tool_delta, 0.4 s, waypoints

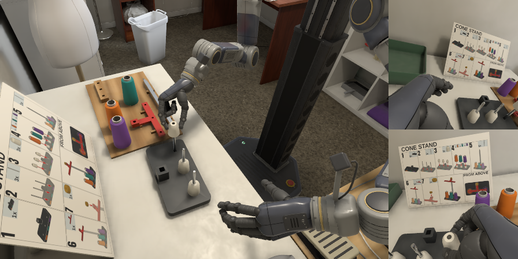R -44 533 529, 9 72 -69, -99 1 -12, 13, tips 15 28 124, 15 67 125, 6 45 62, -10 42 56, -22 42 51. L 125 492 279, -43 57 70, 85 0 52, 96, tips 15 12 123, 21 -106 124, 4 -106 125, -13 -107 122, -28 -104 102. Base. Camera 663, 2 72 69, 100 -3 0

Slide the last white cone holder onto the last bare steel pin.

R465499542500500500487t501515496i502486496m500500500r500499501l500500500 L500500500 B500500500
